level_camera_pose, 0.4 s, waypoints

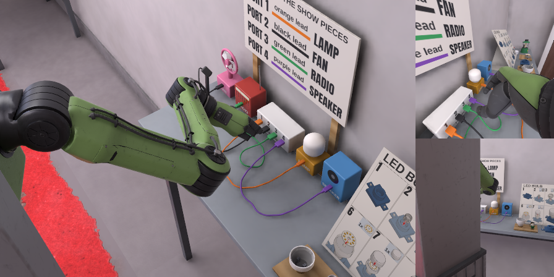R 37 1008 949, 49 80 35, 68 -9 -73, 20, tips 15 22 124, 15 72 125, 6 43 74, -10 40 66. Base. Camera 1127, -6 74 67, 100 8 0
R509752487549580535568491427020t500500500i500500500m500500500r500500500 B500500500

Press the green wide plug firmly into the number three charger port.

done
